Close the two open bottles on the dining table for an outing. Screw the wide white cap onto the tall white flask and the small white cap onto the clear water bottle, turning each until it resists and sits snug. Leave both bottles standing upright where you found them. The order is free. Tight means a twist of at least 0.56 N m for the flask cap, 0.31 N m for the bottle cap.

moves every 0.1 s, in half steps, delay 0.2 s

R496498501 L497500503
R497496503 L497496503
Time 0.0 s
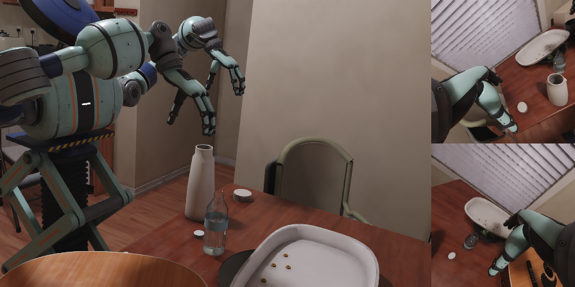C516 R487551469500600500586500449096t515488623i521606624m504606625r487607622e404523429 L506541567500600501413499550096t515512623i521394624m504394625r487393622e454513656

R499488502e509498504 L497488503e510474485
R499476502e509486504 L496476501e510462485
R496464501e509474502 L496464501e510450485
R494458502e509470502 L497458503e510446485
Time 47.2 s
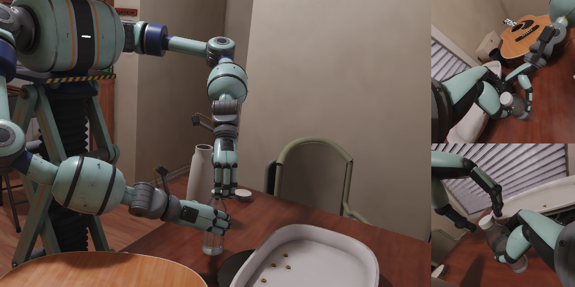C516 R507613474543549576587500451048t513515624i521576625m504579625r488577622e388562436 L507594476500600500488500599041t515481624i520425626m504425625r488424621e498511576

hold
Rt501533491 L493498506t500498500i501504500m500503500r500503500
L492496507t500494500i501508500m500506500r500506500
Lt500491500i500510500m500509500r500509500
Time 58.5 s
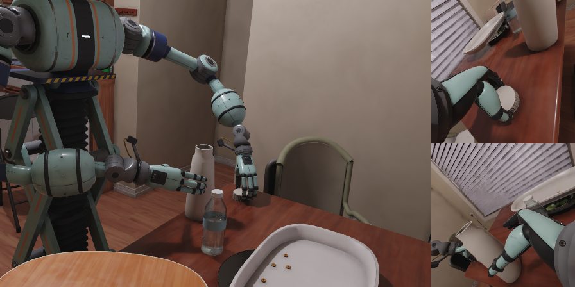C516 R485600508546534582587500451096t515488623i521602625m504607626r487607622e360585460 L531633565500600500473500596061t515491624i521414626m504416625r487416622e483532636

R504504513 L496498501t500488500i500503500m500503500r500502500
R500500506 Lt501483499i499506500m500505500
Lt501485499i499507500m500505499
Lt501485499i499509500m500506499r500502500
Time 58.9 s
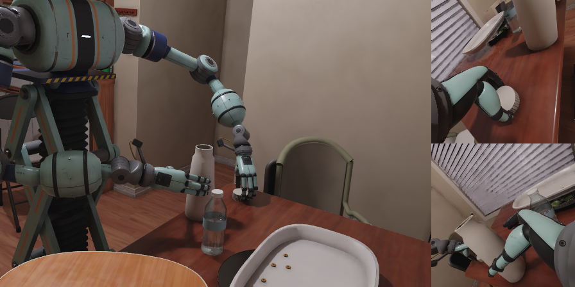C516 R487603512546534582587500450096t515488623i521602625m504607626r487607622e362586464 L531633565500600500473500596059t515490624i521416625m504416625r487420622e483532637

hold
hold
R513504530t500503501i500498500m500496500r500496500e533504526 L498474499500494500500i500509499e513484488
R526512555t500506501i500495500m500493500r500493500e545510555 L496446499498486501500e517460495
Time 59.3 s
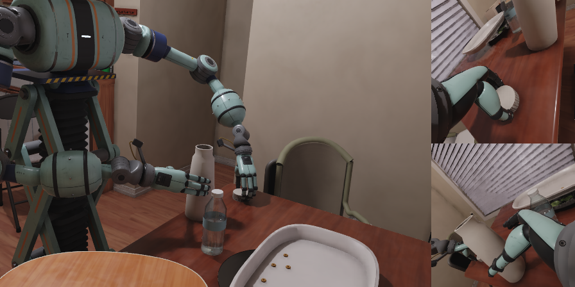C516 R487603512547535581587500450096t515488623i521602625m504607626r487607622e363586464 L531633565500600500473500596058t515489625i521416626m504416625r488422622e483532637

R528512559t500509501i500493500m500490500r500490500e549508552 L498424499498480499500e515442502
R522508548t500511501i500495499m500489500r500490500e544502535 L493420498498480501500
R513504532t500511500m500489500r500489500e537500518 L490420493498480501500
Rt500502500i500505499m500499500r500498500e526496503 L484428488501480502500e502470506
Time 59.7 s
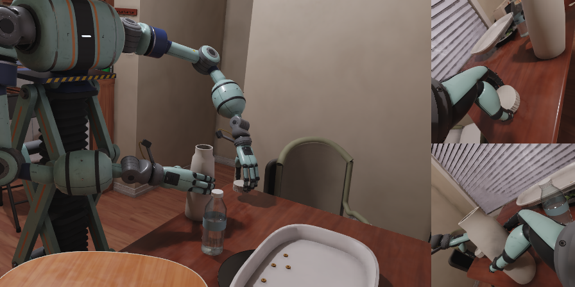C516 R493605521546534582587500451085t515496624i521594627m504598625r487598622e367589474 L531622565500600499463501593058t515489625i521416625m504417625r488422622e484523639

Rt500507500i500501500m500499500r500498500 L483436486501480502500e495492510
R497498503t500513501i500496501m500498500 L482440487501480502500e494500508
Rt500515501i500492501m500496500 L472426477501474502500
Rt500514500i500493500m500494499r500497500 L462412463501468502500
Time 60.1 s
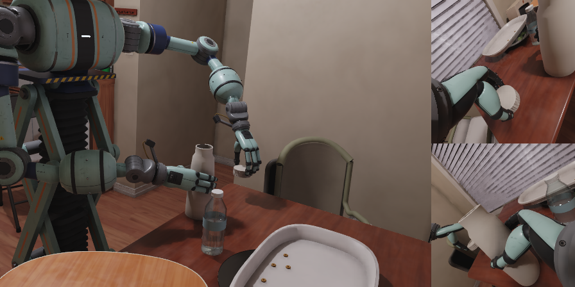C516 R494606524546534582587500450077t516502625i521595626m504593626r487593622e369589478 L530608563500600500449500586058t515489625i521416625m504417625r488422622e482514645

L455408453500466500500
Rt499513500m500494500 L451410448500468500500
Rr501496500 L449414446500468500500
Ri500495501 L449418448501466502500
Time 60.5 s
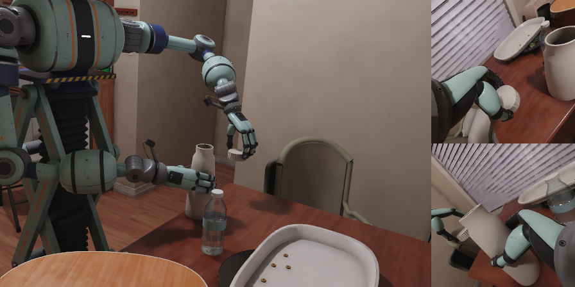C516 R494606524547535581587500450074t516504625i521592626m504593625r487592621e369589478 L522589555500600500431500572058t515489625i521416625m504417625r488422622e479512649

L446420443501466502500
L442428438501464502500e557488417
L436450431501464502500e563492394
L433472428500466500500e562498376
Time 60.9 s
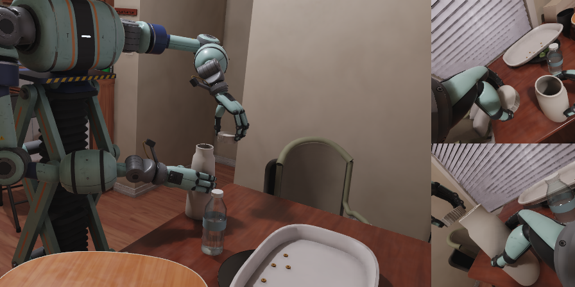C516 R494606524547535581587500450074t516503625i521592626m504593625r488592621e369589478 L512572543500600500415500553058t515489625i521416625m504417625r487422622e484511643

L440498438502472499500
L452512449502478501500
L462516461501484502500
L469514472500488500500
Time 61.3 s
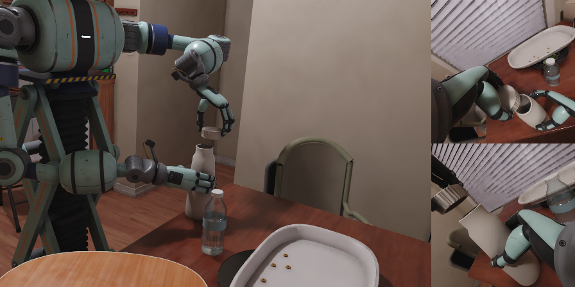C516 R494606524547534582587500450074t516503625i521592626m504593625r488592621e369590478 L500567531501600500406501534058t515489625i521416625m504417625r487422622e495510621

L481508485
L493502496500498500500
L496500501
hold
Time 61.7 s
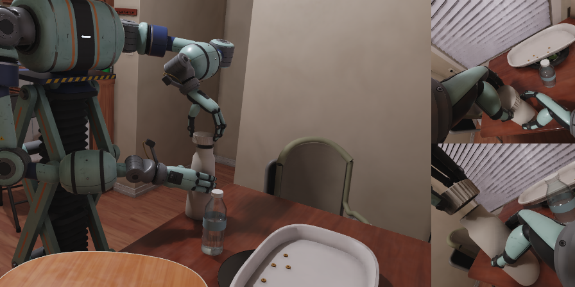C516 R494606524547535582587500450074t516503625i521592626m504593625r488592621e369590478 L494570524500600500403500525058t515489625i521416625m504417625r487422622e498513609

L497500503
L500506508
L500512513t500486498m501505499
L499516511
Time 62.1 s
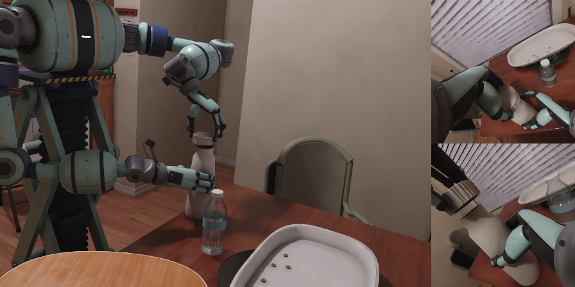C516 R494606524547535581587500450074t516503625i521592626m504593625r488592621e369590478 L494570524500600500403500525058t515489625i521416625m504417625r487422622e498513609

L498516507
L499512502
L498508501500502500500
L496506499500514500500
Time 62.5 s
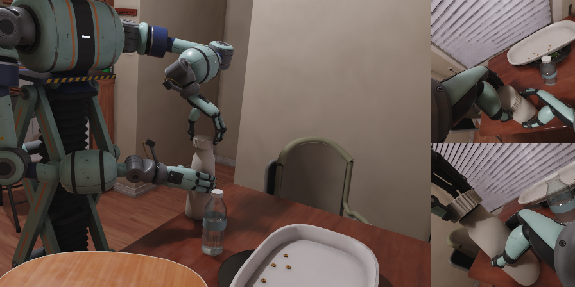C516 R494606524547535581587500450074t515503625i521592626m504593625r488592621e369590478 L495574526500600500403500525058t515489624i521416625m504417625r487422622e497515611

L494508502500526500500
L495512504500534500500e494492523
L497514503500534500500e494492523
L499510502500522500500e496500514
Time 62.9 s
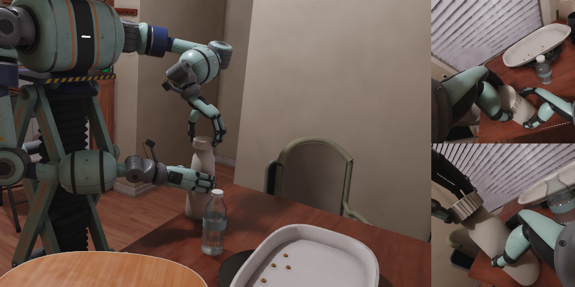C516 R494606524547535581587500450074t515503625i521592626m504593625r488592621e369589478 L495575525500600500406501534058t515489624i521416625m504417625r487422622e497515613

L497508503501510502500
hold
hold
L499496502501484502500
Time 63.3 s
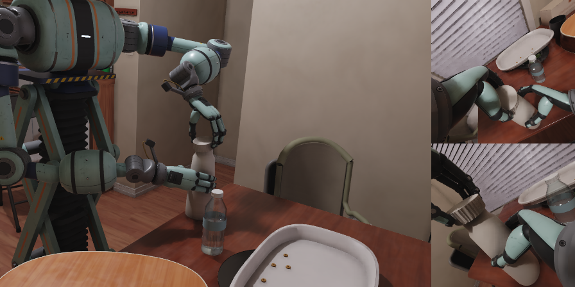C516 R494606524547535581587500450074t515503625i521592626m504593625r488592621e369589478 L495576526501600499413501549058t514490624i521416625m504417624r487422622e496514618

L501486504501470502500
L501488502501466502500
L498494501501466502500
Rt501513500m501495500r499496501 L496500501502478501500t502485499
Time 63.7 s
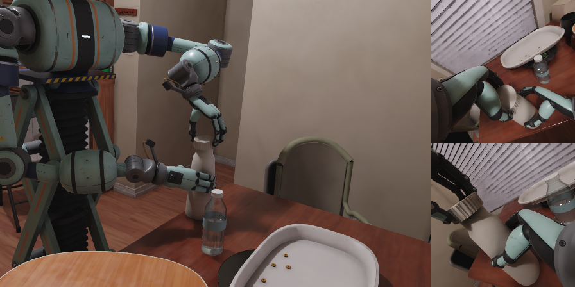C516 R494606524547535581587500450074t515503625i521592626m504593625r488592621e369589478 L495575526501600499408501540058t514489624i521416625m504417625r487422622e496514616

L496504501502494499500
L496506501500514500500
Rt500513500r500497500 L497508503500528500500
L497508503500534500500e494496529
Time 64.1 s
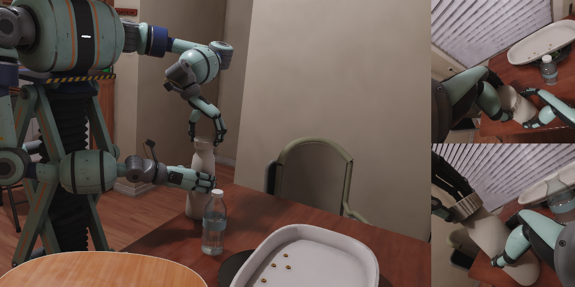C516 R494606524547535581587500450074t516503625i521592626m504593626r487592622e369589478 L495575526500600500403500526058t515489624i521416625m504417625r487422622e497515611

L496508501499534498500e495494524
L496504501499522498500e498494513
L496500501500508500500
L498498501
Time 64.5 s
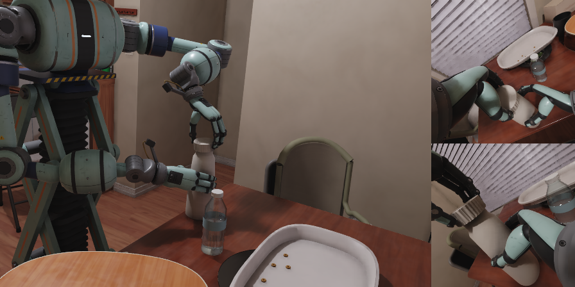C516 R494606524547535581587500450074t515503625i521592626m504593626r487592622e369589478 L495577526500600500411500546058t515489624i521416625m504417625r487422622e496514617

hold
hold
L496506501
L496512501
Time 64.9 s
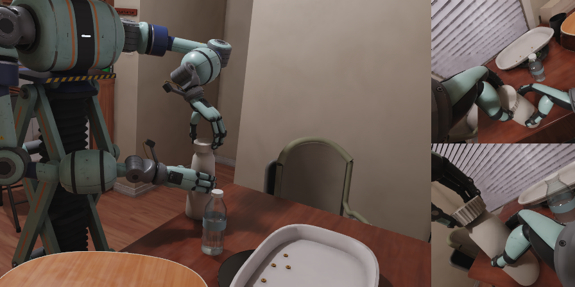C516 R494606524547535581587500450074t516503625i521592626m504593626r487592622e369589478 L495577526500600500413500549058t515489624i521416625m504416625r487422622e495514618

L496514501
L496512501500504500500
L496508501500528500500
L497504503500552500500
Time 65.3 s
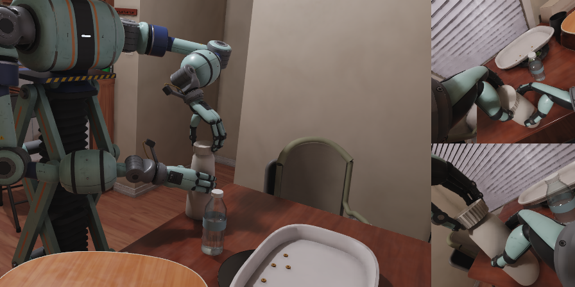C516 R494606524547535581587500450074t515503625i521592626m504593626r487592622e369589478 L495579526500600500413500549058t515489624i521416625m504416625r487422622e495515618

L497504503498570501500
L497504503498580501500e490468530
L497502503498578499500
L498502501498566499500
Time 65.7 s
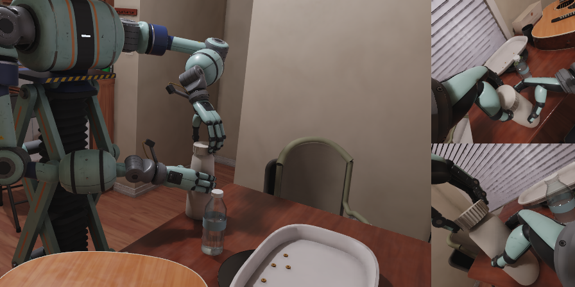C516 R494606524547535581587500450074t515503625i521592626m504593626r487592622e369589478 L495580526499600501439499579058t515489624i521416625m504416625r487422622e493513625

L498502501498560499500
L498502501498558499500
L498502501498554499500
L498502501499554498500
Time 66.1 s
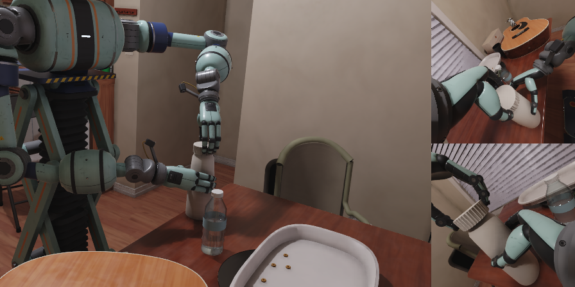C516 R494606524547535581587500450074t515503625i521592626m504593626r487592622e369589478 L495580526500600501478499598058t515489624i521416625m504416625r487422622e491506630

Re522494489 L498502501499552498500e516492462
L498502501500554500500
L496504501500562500500
L496504499498568501500
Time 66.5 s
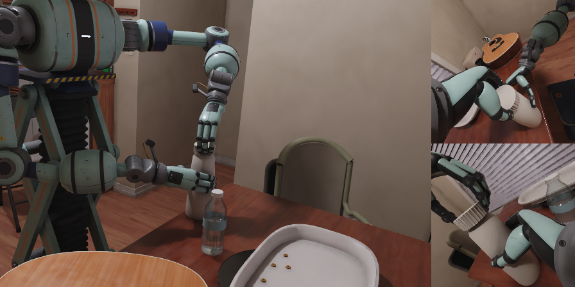C516 R494606524547535581587500450074t515503625i521592626m504593626r487592622e369589478 L495580526500600501522499598058t516489624i521416625m504417625r487422622e493503627

L496504501498576501500e521530438
L494504502500588500500
Rt502513500i500496500m499495500 L494504502500598500500
L494504502500602500500e522522391
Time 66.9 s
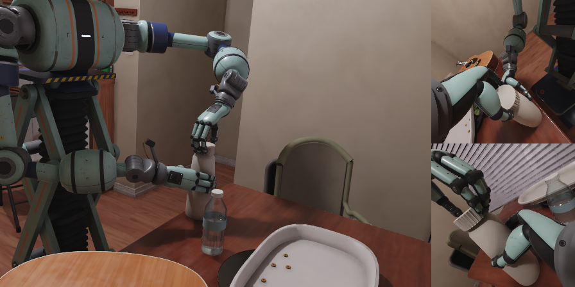C516 R494606524547535581587500450074t515503625i521592626m504593626r487592622e369589479 L495580526501600500568499573058t516489624i521416625m504417625r487422622e495506620

L494506502500602500500
L494504502502602499500
L495504504502604499500e505508390
L497506503502602499500
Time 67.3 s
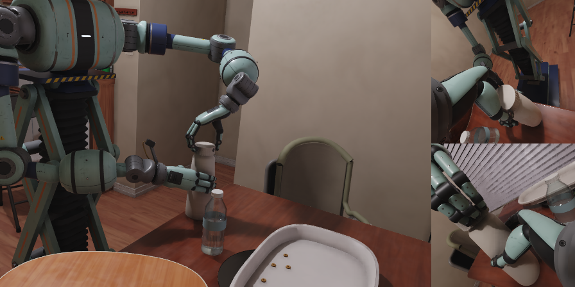C516 R494606524547535581587500450074t516503625i521592626m504593626r487592622e369589479 L495580526501600499600500509058t516489624i521416625m504417625r487422622e499509604

L497504503502602499500e497504403
Re522494481 L495504504502602499500
L497504503502602499500
Rt500514500r501497500 L497504503502602499500e492494436
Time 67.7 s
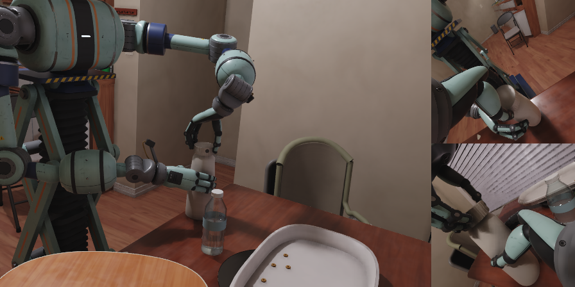C516 R494606524547535581587500450074t516503625i521592626m504593626r487592622e369589479 L495580526500600499585499447058t516489624i521416625m504417625r487422622e500508587

L497506503502596499500
L497504503502584499500e496492464
R499498502 L499504502502560499500e494484473
L499504502502530499500
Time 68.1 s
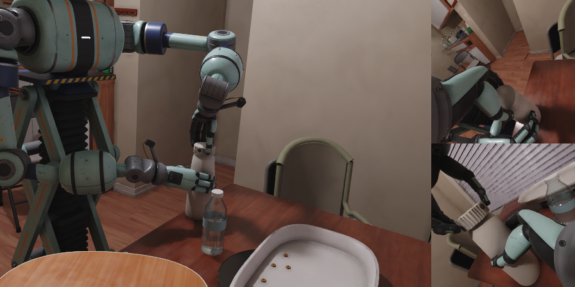C516 R494606524547535581587500450074t516503625i521592626m504593626r488592621e369590478 L495580526500600499528499404058t516489624i521416625m504417625r487422622e499505578

Lt499485498
L497504503
L497504503500500500500
hold
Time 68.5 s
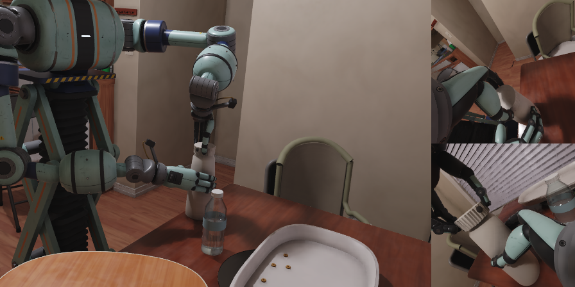C516 R494606524547535581587500450074t516503625i521592626m504593626r488592621e369589478 L495580526500600500501500400058t516489624i521416625m504417625r487422622e498502576

Rt500522499i499491500m501493499r500496501 L499504502t499492500i500505500m500503500
Rt501533496i499485500m501489499r500494501 L498504501t500499500i500501500m500501500
Ri499484500 L500504500500488500500t500501500i500499500m500499500r500499500
Rt501534496i500483500m500487499 L498504501500464500500
Rr500495500 L498502501500438500500t501500500i500499500m500499500r500498500e500522494
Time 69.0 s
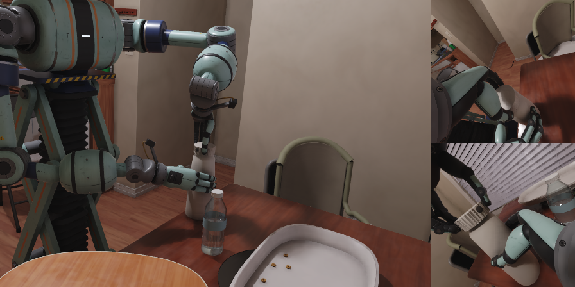C516 R494606524547535581587500450073t516504625i521591626m504592625r487592622e369589478 L495580526500600500501500400059t515490624i521416625m504417625r487422622e498502576

L499500502500418500500t501501500i500499500m500499500r500498500
Rt501534495 L499498502500408500500t501504500i500495500m500495500r500495500e502524514
L497498505499402502500t500507500i500493500m500493500r500490500
L497496505498402501500i500496500m500495500r500490500e504522536
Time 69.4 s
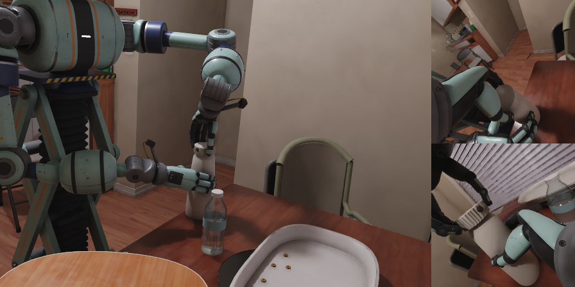C516 R494606524547535581587500450072t516504625i521591626m504592625r487592622e369589478 L496581526501600500541500409062t515492624i521414625m504415625r487420622e499505578

L497498505500404500500t500503500
L497498503500404500500e501510548
L497498503498402501500t500499500
L499498502498402501500
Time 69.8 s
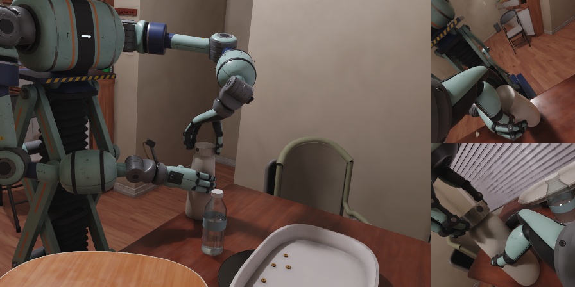C516 R494606524547535581587500450072t516505625i521591626m504592625r487592622e369589478 L495580526501600500591500458074t515498624i521409625m504409625r487410622e500508588

L497500503499404502500e494508564
L497498503498404501500
L496496501498404501500
L496494501498406501500e486490558
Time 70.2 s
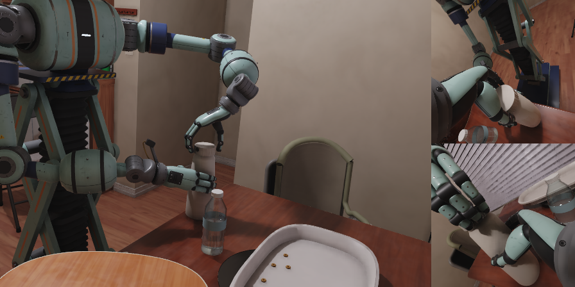C516 R494606524547535581587500450072t516505625i521591626m504592625r487592622e369589478 L495581526500600501596500529073t515497624i521409625m504409625r487409622e499508606

L496498501498416501500
L496498501498424501500
L494498502500434500500e495476512
L492496502500442500500
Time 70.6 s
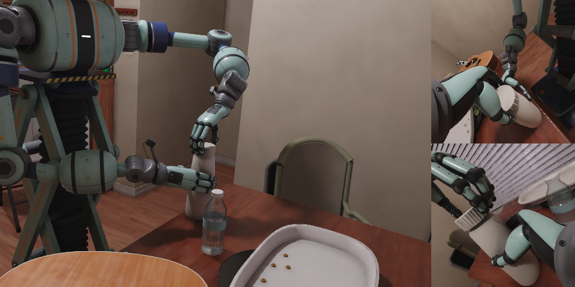C516 R494606524547535581587500450072t516505625i521591626m504592625r487592622e369589478 L495580526500600500562500579073t515497624i521409625m504409625r487409622e495505621

L492496500500458500500
L494498502498480501500
hold
Rt499534496i499482500r501494500
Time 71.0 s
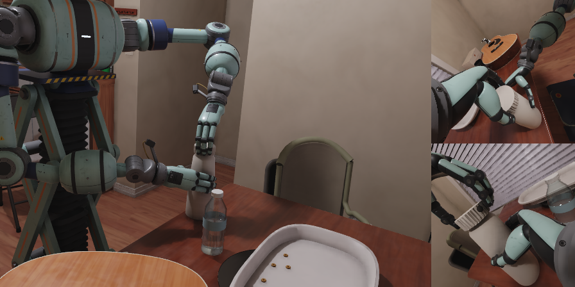C516 R494606524547535581587500450072t516505625i521591626m504592625r487592622e369589478 L495580526500600500517500599073t515497624i521409625m504409625r487409622e493499625

hold
hold
hold
L494500502
L492500502
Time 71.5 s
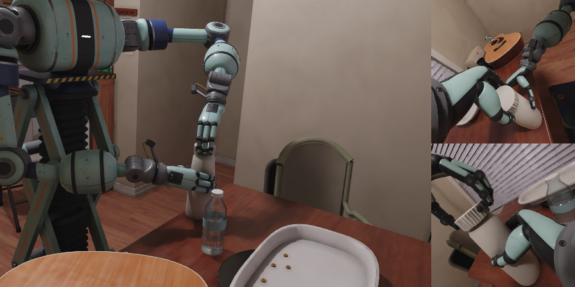C516 R494606524547535581587500450072t516504625i521591626m504592625r488592622e369589478 L495580526500600499515501599073t515497624i521409625m504409625r487409622e493499626

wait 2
L496498499
L496498501t500496500i500503500m500502500r500501500
L497496505t500493500i500507500m500505500r500505500
L497494511i500510500m500509500r500508500
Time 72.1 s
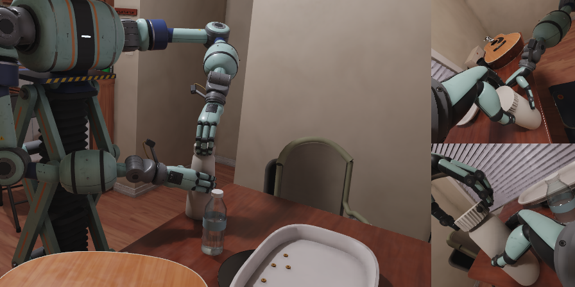C516 R494606524547535581587500450072t515504625i521591626m504592625r488592622e369589478 L494581526500600500515500599073t515497624i521409625m504409625r487409622e493499626

Lt500494500i500506500m500510500r500510500
Lt500494500i500501500m500499500r500505500
Lt500499501i500501501m500500499r500504500
Lt500487500i500508500m500504499
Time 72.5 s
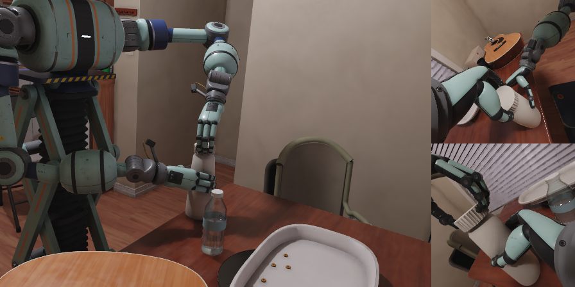C516 R494606524546535582587500450072t515504625i521591626m504592625r488592622e369589478 L495580527500600499515501599060t515491624i521415625m504415625r487417622e492499627

Lt501477497i499517499m500511499
Lt502468493i499522497m500513498
hold
L497498503502502499500t502469493i499522497m501514498r500502500
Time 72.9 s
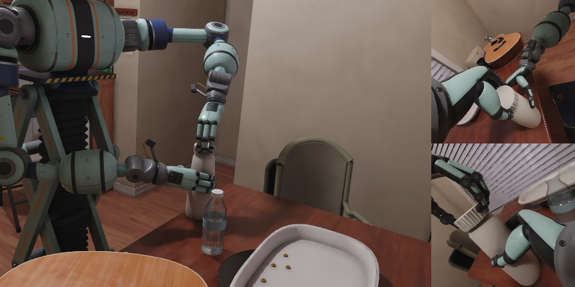C516 R494606524547535581587500450072t515504625i521591626m504592625r488592622e369589478 L495580527500600500515500599057t515487624i521415625m503415625r487420622e492499627

L497500503502522499500t502470493
L499500502502542499500t502473494i499520497m501513498
L499502502502560499500t501476495i499517498m501512498r500504499
L499502502501572498500t500478496i499516498m501511498
L497502503500580500500t499479497i500515499m501510499
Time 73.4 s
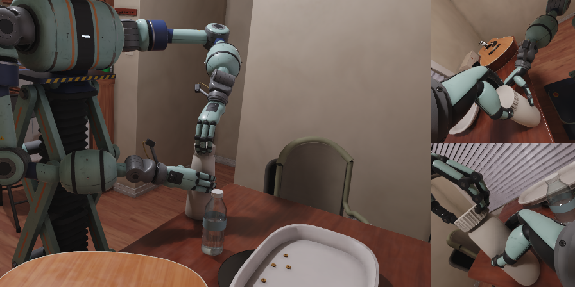C516 R494606524547535581587500450072t515504625i521591626m504592625r488592622e369589478 L495580527500600500530500595056t516486625i521415625m504415625r487421622e493501626

L499502502502588499500t499480497i500516499r500502500e524528420
L499502502502594499500t499481497i500515499m501509499
L498502501502594499500r501501500e523514393
Rt501535495i500484500r499494500 L496504501502592499500t499479497
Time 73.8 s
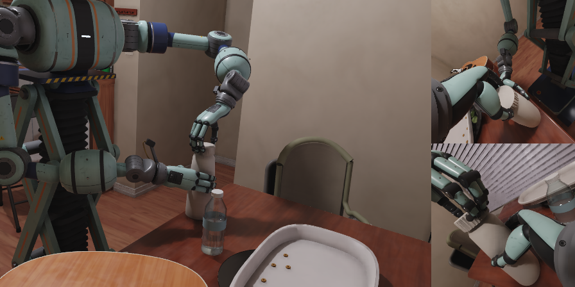C516 R494606524547535581587500450072t515504625i521591626m504592625r488592622e369589478 L495580527500600500577500564057t516488625i521416625m504415625r487423621e496507617

L497502503501594498500t500478497
L497502503501594498500t500476496r500501500e506506398
L499504502501594498500t501475496
L498502501503586497500
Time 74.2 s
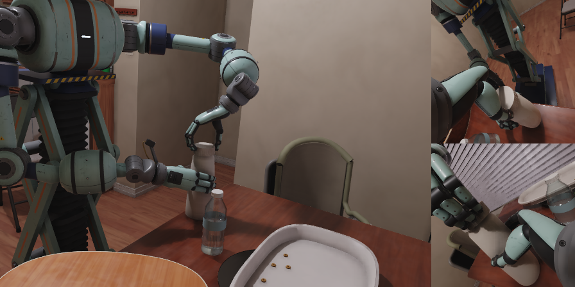C516 R494606524547535581587500450072t516504625i521590626m504592625r487591621e369589478 L495580527500600499600500500057t515489624i521417625m504416625r488423622e499508600

L496504501503568497500i499514498e496504430
L497502503501554498500t496475496
L497502503501548498500t492476496m501506500
L497502503502550499500t489476496i502512499m501505500e494502452
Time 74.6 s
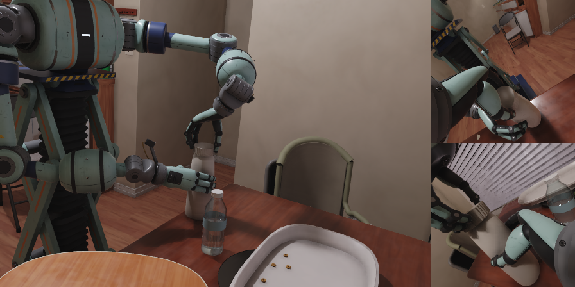C516 R494606524547535581587500450072t516504625i521590626m504592625r487591621e369589478 L495580527499600500585500448056t520489624i521418625m503417625r488423622e500507586

L496502501500550500500
L496502501499542498500t486477496i502511499
L494504500499524498500t486480496i500508499r500502500
Rt499536496m501490500r501494500 Lt485483497i500505500
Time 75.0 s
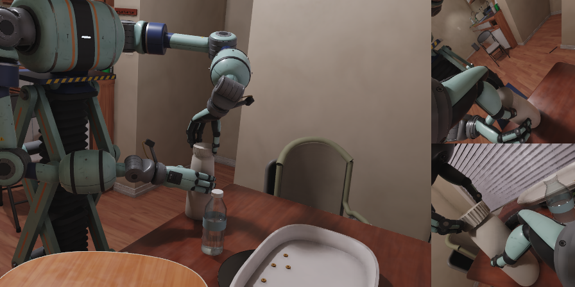C516 R494606523548535581586499449072t516503625i521590626m504591625r487591621e368590479 L496580527500600500563500422055t523488624i520419625m503418626r488423622e499506581

L494504502t486485498i500504500m502504499
Lt486487498
L494504500500508500500t487488498i501503500r501502499
L494504500500518500500
